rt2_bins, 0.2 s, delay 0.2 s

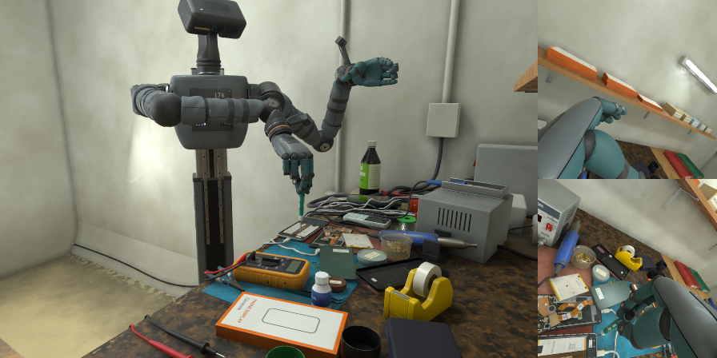R 391 196 137, 12 4 -99, 95 28 13, 1, tips 15 39 124, 24 56 126, 5 53 125, -10 43 56, -22 42 51. L 321 389 411, 79 -56 -24, -61 -76 -23, 96, tips 15 12 123, 21 -106 124, 4 -106 125, -13 -107 122, -28 -104 102. Camera 1174 -46 342, -96 20 -22, 20 98 -1

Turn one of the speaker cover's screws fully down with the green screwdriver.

0 128 128 127 127 128 192 255 128 130 127 128 127 127 128 127 127 128 128 128 128 128 128 128 128 128 128 128 128 0 128 128 128 128 128 128 128 128 128 128 128 128 128 128 128
